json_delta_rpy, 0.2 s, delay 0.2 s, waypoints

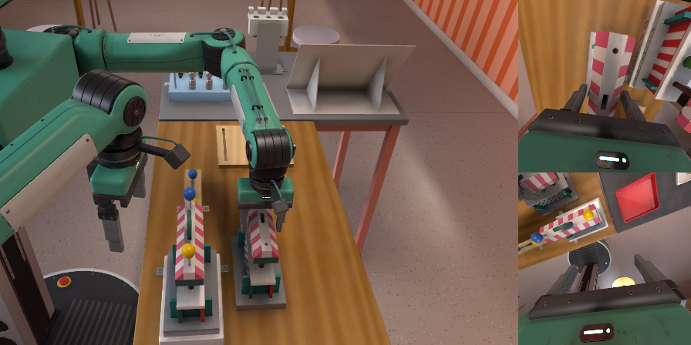R 393 -275 357, 0 0 -100, 0 -100 0, 110. L 603 -78 163, 0 1 -100, -99 -17 0, 66. Base. Camera 604 -783 890, -2 77 -63, 99 8 7

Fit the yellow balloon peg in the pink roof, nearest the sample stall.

{"right": {"position": {"x": -0.4, "y": 0.7, "z": 0.2}, "rotation": {"roll": -0.1, "pitch": -0.1, "yaw": 0.0}}, "left": {"position": {"x": 0.0, "y": 0.0, "z": 2.0}, "rotation": {"roll": -0.2, "pitch": 0.3, "yaw": 0.0}}, "base": {"forward": 0.2, "left": 0.4, "turn_left": 0.0}}
